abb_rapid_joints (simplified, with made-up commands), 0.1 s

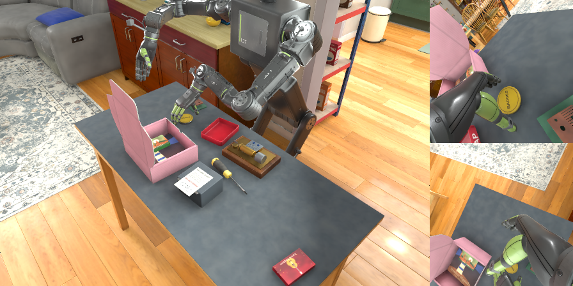R joints 43 76 -41 122 71 -73 140, 458 -291 218, 40 69 -60, 19 -70 -69, 96, tips 16 -12 123, 21 106 124, 4 107 125, -13 107 121, -28 105 102. L joints 52 -2 -94 97 14 -93 88, 363 -132 30, 1 2 -100, -99 15 -1, 96, tips 15 12 123, 21 -106 124, 4 -107 125, -13 -107 121, -28 -105 102. Torso joints 465. Base. Camera 989 917 898, -46 -61 -65, -79 61 -1
T_ROB_R: MoveAbsJ [42.5,75.9,-41.1,122.3,70.7,-72.7,140.0], v10, fine, tool0;
T_ROB_R: g_MoveTo 96.0;
T_ROB_R: Set_thumb [15.6,-12.2,123.0];
T_ROB_R: Set_index [21.0,105.5,124.3];
T_ROB_R: Set_middle [4.2,106.6,125.1];
T_ROB_R: Set_ring [-12.9,107.4,121.3];
T_ROB_R: Set_little [-28.5,104.9,101.9];
T_ROB_L: MoveAbsJ [51.6,-1.6,-93.5,96.7,14.1,-92.6,88.0], v10, fine, tool0;
T_ROB_L: g_MoveTo 96.0;
T_ROB_L: Set_thumb [15.1,12.4,122.9];
T_ROB_L: Set_index [20.8,-105.9,124.0];
T_ROB_L: Set_middle [3.6,-106.7,125.4];
T_ROB_L: Set_ring [-12.5,-107.1,121.4];
T_ROB_L: Set_little [-28.1,-104.7,101.8];
Set_torso [464.6];
Set_base [0.0,0.0,0.0];

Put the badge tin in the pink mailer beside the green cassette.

T_ROB_R: Set_thumb [15.5,-12.4,123.5];
T_ROB_R: Set_index [20.8,105.4,124.5];
T_ROB_R: Set_middle [4.1,106.6,125.9];
T_ROB_R: Set_ring [-12.9,107.2,121.3];
T_ROB_R: Set_little [-28.5,104.8,102.1];
T_ROB_L: Set_thumb [15.2,12.1,122.9];
T_ROB_L: Set_index [20.9,-107.0,124.1];
T_ROB_L: Set_middle [3.5,-106.6,125.5];
T_ROB_L: Set_ring [-12.6,-107.5,121.1];
T_ROB_L: Set_little [-28.1,-103.7,102.8];
Set_base [0.0,0.1,0.0];
